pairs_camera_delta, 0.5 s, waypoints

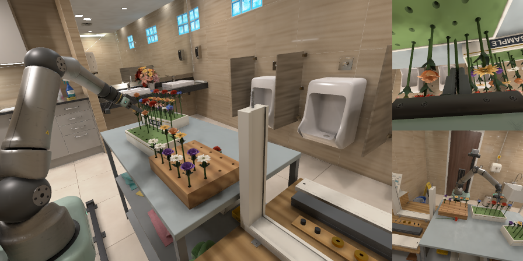R -322 -112 1076, 67 42 61, -57 -24 79, 4. Base. Camera 566, -10 -93 -35

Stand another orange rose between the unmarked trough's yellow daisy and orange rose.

position x=+5 y=+31 z=+17 rotation rx=+0.3 ry=-3.5 rz=-1.7 grip=-4 | base forward=+0 left=+0 turn_left=+0.0
